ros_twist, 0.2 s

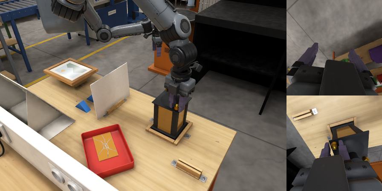R 381 -603 174, 0 0 -100, -58 81 0, 28. L 556 213 2, 0 0 -100, 0 -100 0, 94. Base. Camera 107 -1183 684, 20 78 -59, 97 -25 -1

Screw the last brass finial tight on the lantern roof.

right_twist: {linear: {x: 0.000, y: 0.001, z: 0.000}, angular: {x: 0.00, y: 0.00, z: 2.13}}
right_gripper: {position: 0.028}
left_twist: {linear: {x: 0.000, y: 0.000, z: 0.000}, angular: {x: 0.00, y: 0.00, z: 0.00}}
left_gripper: {position: 0.094}
cmd_vel: {linear: {x: 0.000, y: 0.000}, angular: {z: 0.00}}
